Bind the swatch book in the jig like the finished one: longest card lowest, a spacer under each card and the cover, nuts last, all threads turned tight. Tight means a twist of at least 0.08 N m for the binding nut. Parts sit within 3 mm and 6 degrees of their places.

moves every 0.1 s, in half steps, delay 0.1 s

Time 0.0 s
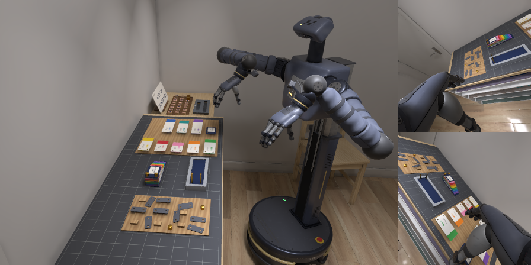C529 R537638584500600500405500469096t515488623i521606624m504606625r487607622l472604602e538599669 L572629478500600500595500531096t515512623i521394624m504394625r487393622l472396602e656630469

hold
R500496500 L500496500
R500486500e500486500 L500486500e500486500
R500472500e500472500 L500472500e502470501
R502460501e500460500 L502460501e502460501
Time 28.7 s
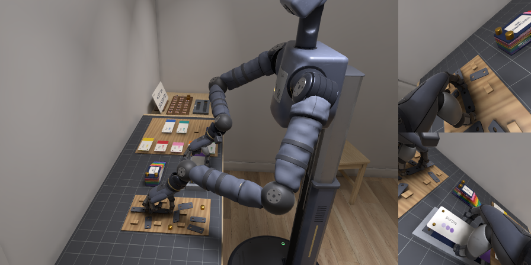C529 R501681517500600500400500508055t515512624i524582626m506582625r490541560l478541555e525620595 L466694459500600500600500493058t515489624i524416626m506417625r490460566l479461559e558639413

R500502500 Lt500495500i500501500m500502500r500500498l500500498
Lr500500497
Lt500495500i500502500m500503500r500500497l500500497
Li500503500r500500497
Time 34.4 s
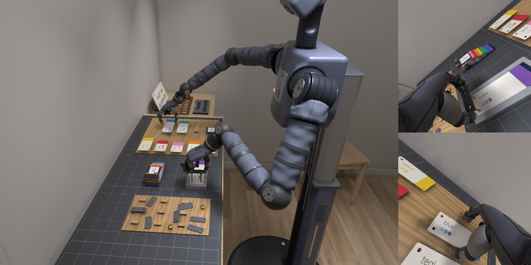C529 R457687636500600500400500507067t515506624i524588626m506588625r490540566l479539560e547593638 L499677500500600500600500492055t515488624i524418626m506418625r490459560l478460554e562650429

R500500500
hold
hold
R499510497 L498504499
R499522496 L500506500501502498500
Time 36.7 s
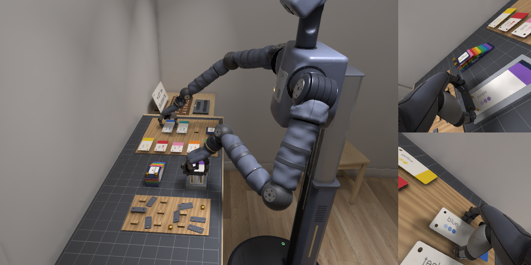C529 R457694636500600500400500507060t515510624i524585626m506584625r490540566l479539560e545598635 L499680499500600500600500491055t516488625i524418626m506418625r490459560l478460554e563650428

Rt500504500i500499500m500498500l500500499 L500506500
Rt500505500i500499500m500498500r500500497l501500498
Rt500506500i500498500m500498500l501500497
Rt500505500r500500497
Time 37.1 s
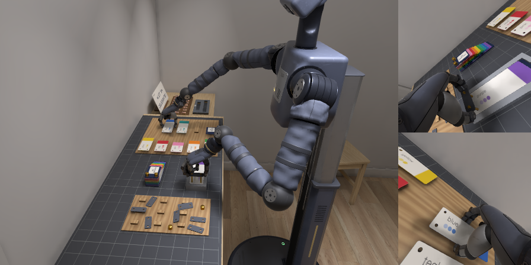C529 R457694636500600500400500507056t515512624i524583626m506582626r490540565l479539559e545598635 L500681499500600500600500490055t515488625i524418626m506418626r490459560l478460554e563650428

Ri500497500m500497500r500500497l500500498
Rm500496499l500501498
Rr500501498 L500500500
R500496500 L500506500500498500500
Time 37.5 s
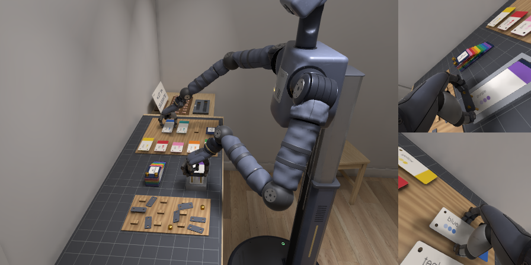C529 R457694636500600500400500507055t515512625i524582626m506582626r490540561l479539556e545598635 L500681499500600500600500490055t515488625i524418626m506418625r490459560l478460554e563650428

R500490500 L500512500
R502482501 L500518500
R503476499 L501522498
R501472498 L501522498
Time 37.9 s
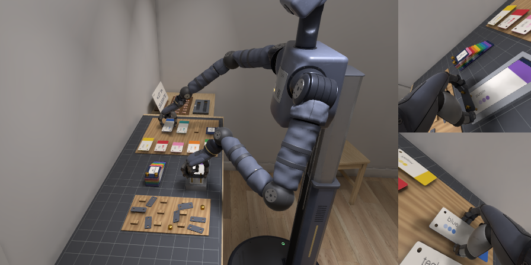C529 R457692636500600500400500507055t515512625i524582626m506582625r490541560l479540555e546597636 L499684499500600500600500491055t515488625i524418626m506418625r490459560l478460554e564651428

R500470500 L500522500
R500480500 L500518500
L500514500
hold
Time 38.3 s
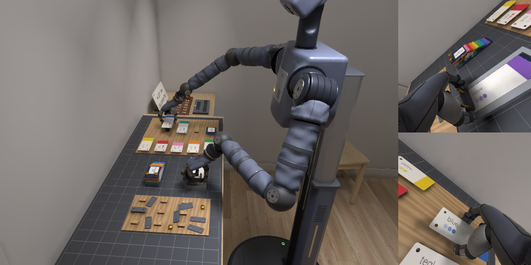C529 R457687636500600500400500507055t515512625i524582626m506582625r490541560l479540555e548594638 L499688499500600500600500491055t515488625i524418626m506418625r490459560l478460554e565651428

hold
hold
R504490487 Lt500497500i500501500m500501500
R510480472e508478509 Lt500501500i500501500m500501500
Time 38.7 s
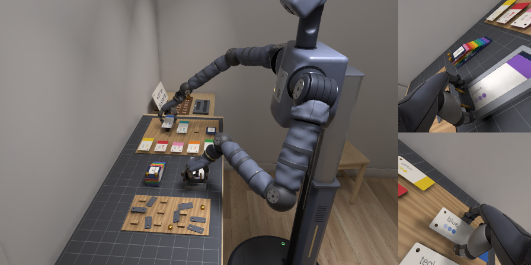C529 R457687636500600500400500507055t515512625i524582626m506582625r490541560l479540555e548594638 L499689499500600500600500491055t515488625i524418626m506418625r490459560l478460554e566651428

R514468458 Lt500502500i500498500m500498500
R520460446 L501498498t500503500i500497500m500497500
R526460429 L499484497t500503500i500495500m500495500
R530466415 L492470493t500504500m500495500r500500502l500500501e484494492
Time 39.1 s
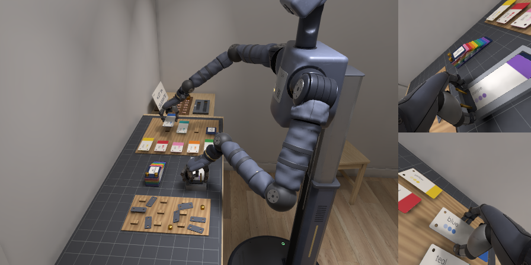C529 R461679626499600500400499507055t515512625i524582626m506582625r490541560l479540555e551589641 L499689499500600500600500491060t515490625i524416626m506416626r490459560l478460554e566651428

R533480408 L470468477m500497500r500501503l501501503e475486485
R532494405 L447474463i500499500r500501504l501501504e471480480
R533500401 L428480451l501501503e468476477
R533500401 L418488443500498500500r500500502l500500502e467474474
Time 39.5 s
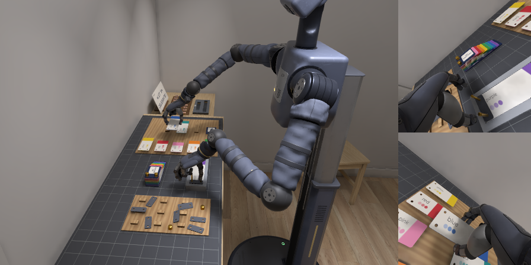C529 R468675605499600500400499507055t515512625i524582626m506582625r490541560l479540555e553589643 L491682493500600500600500491067t515494625i524413626m506412626r490460564l479461557e561648425

R534502404 L415494440r500500502l500500502
R534500404e471514480 L415496438
R534500404 L415498438
R532500403 L415500440
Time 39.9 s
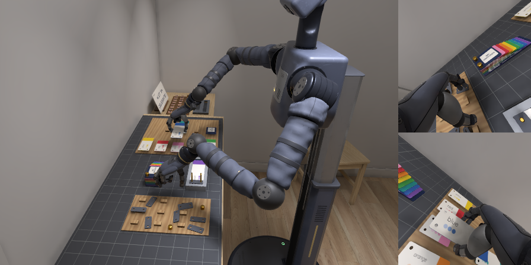C529 R476675584499600500400499508055t515512625i524582626m506582625r490541560l479540555e549593639 L472681480501600500600499492067t515494625i524412626m506412626r490460566l479461560e554642420

R534500404 L415504440
R534500406e456520460 L417510440
R534500406 L429518449
R534500404501498498500 L442522459
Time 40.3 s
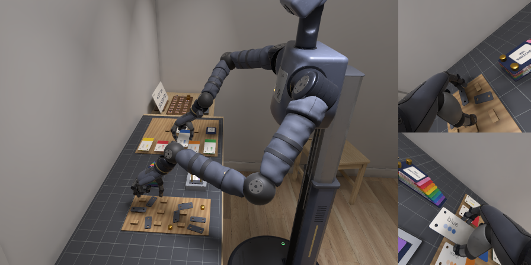C529 R483675563499600500400499508055t515512625i524582626m506582625r490541560l479540555e541598632 L454683467501600500600499492067t515494625i524412626m506412626r490460566l479461560e546637420

R534500404 L459522471
R534498404e455528434 L473516480
R536500405e455526428 L489510490
R534500404e458528423
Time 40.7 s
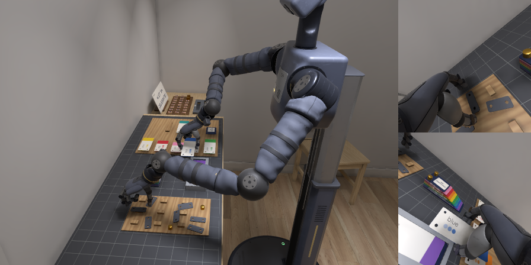C529 R491675542500600500400500507055t515512625i524582626m506582625r490541560l479540555e531604619 L445687461500600500600500492067t515494625i524412626m506412626r490460566l479461560e541635422

R533500408e467530423 L502500501
R530502415e473528423
R525508430e482526435
R520510448e489520450
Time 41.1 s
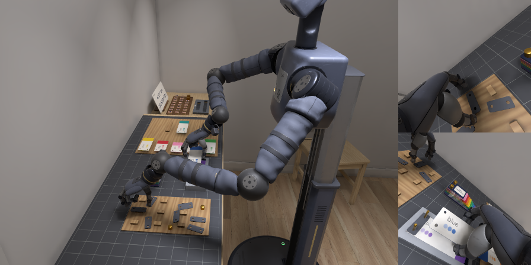C529 R498676522500600500400500507055t515512625i524582626m506582625r490541560l479540555e523611602 L445687461500600500600500492067t515494625i524412626m506412626r490460566l479461560e541635422

R513510467e494514466
R506508481
hold
R501500498
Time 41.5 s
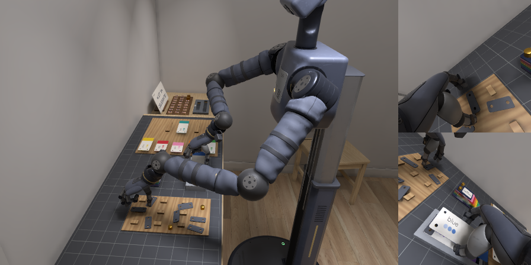C529 R501678515500600500400500507055t515512625i524582626m506582625r490541560l479540555e521614593 L445687461500600500600500492067t515494625i524412626m506412626r490460566l479461560e541635422

hold
hold
R500502500497500501500 L500510500500498500500
R500504500 L498522499
R501506503 L499526502
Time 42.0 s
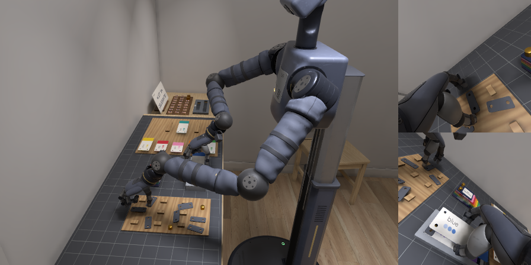C529 R501678515500600499400500507055t515512625i524582626m506582625r490541560l479540555e522614593 L445689461500600500600500493067t515494625i524412626m506412626r490460566l479461560e541635422

R502506501 L499524502
R500508500 L500520500
R500508500 L500514500
Rt501505500m500498500l500501499
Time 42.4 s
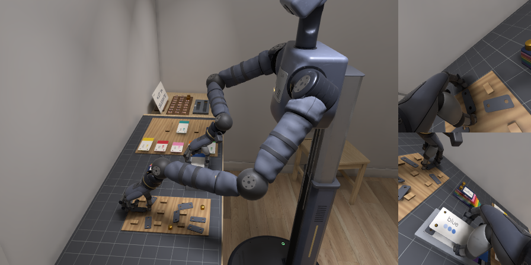C529 R501680515500600499400500507055t515512625i524582626m506582625r490541560l479540555e522615594 L445693461500600500600500493067t515494625i524412626m506412626r490460566l479461560e541637424

L502502501
R500500500
hold
hold
hold
